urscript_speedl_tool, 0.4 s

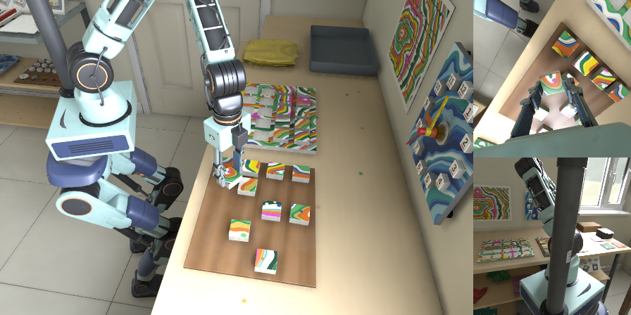R -22 631 579, 0 100 -1, 72 0 70, 47. Camera 712, 0 70 71, 100 1 0

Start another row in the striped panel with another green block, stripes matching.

speedl(in_tool([0.135, 0.265, 0.000, 0.00, 0.02, -1.37]), a=5)
rq_move(183)
